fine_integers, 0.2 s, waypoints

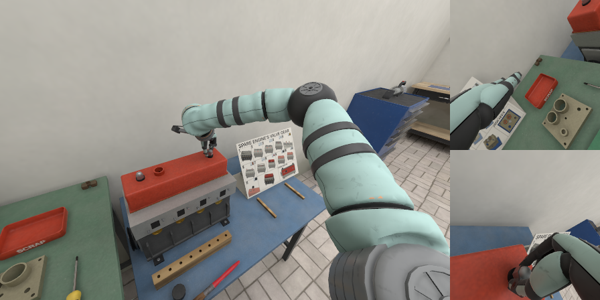R 591 -309 1043, 0 0 -100, 52 -86 0, 9, tips 13 24 104, 12 56 106, 5 36 63. L 439 326 1106, -1 1 -100, -98 21 1, 25, tips 46 -87 63, 22 -120 81, 4 -129 86. Base. Head -34 30. Camera 120 -48 1422, 67 -48 -56, -55 -83 5
59088,-30906,104326,-30241,-8452,-71,913,1312,2440,10447,1230,5594,10587,497,3632,6258,43874,32596,110595,19725,-24423,-130,2479,4643,-8708,6274,2248,-12011,8129,375,-12883,8599,0,0,0,-5850,5188

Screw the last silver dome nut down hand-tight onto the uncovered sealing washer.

58919,-30994,104349,-30412,-8225,-29,622,1247,2544,10448,1269,5087,10474,490,3634,6285,43769,32518,110653,19727,-24437,-126,2436,4652,-8703,6276,2244,-12012,8127,379,-12880,8603,-5,11,1,-5855,5195
